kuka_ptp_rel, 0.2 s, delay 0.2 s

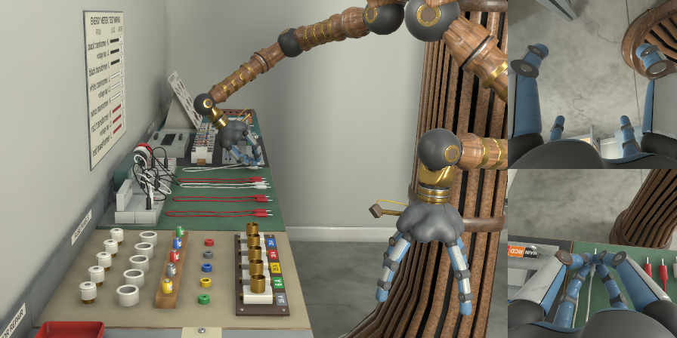R joints 58 78 -121 83 97 -98 -24, 474 -469 47, -68 -8 -73, 44 76 -48, 11, tips 0 -12 178, 11 1 177, 3 19 178, -15 -2 178. L joints -25 -54 66 129 48 -97 96, 158 597 52, 0 0 -100, 45 -89 0, 195, tips 0 110 179, 110 0 179, 0 -110 179, -110 0 179. Torso joints 460. Base. Camera 550 1700 576, -3 -97 -25, -100 3 3

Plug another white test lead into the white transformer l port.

R: PTP_REL {A1 0.42, A2 -0.78, A3 0.25, A4 -2.59, A5 0.51, A6 -0.11, A7 -0.84}
R: GRIP(0.0)
